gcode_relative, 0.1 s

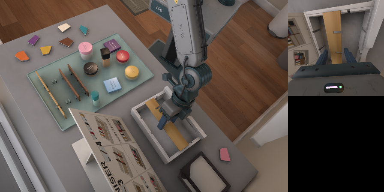R 603 282 57, 30 5 -95, -92 29 -27, 54. Camera 904 291 721, -44 -18 -88, -60 78 14

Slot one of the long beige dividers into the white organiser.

G91 G1 X-1.9 Y1.0 Z0.2 A-2.1 B-3.3 C-0.4 S54.4
